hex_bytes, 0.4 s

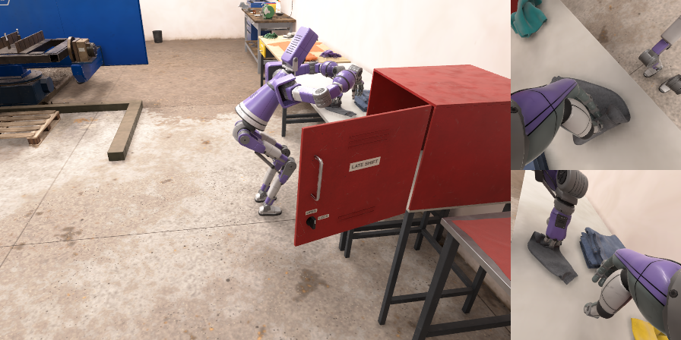R 644 748 2284, 5 100 8, 52 -9 85, 42, tips 15 18 125, 21 75 125, 4 75 126, -12 76 122. L 573 883 2570, -4 88 48, -9 -48 87, 3, tips 15 -41 123, 21 -58 125, 4 -59 124, -13 -54 121. Base. Camera 1742, 0 50 87, 100 0 0

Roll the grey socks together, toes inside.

8008008008008008009078008008008008008008008008008008008007EF7717C55E88AE72CFFF800800800800800800800800800800800800800800800
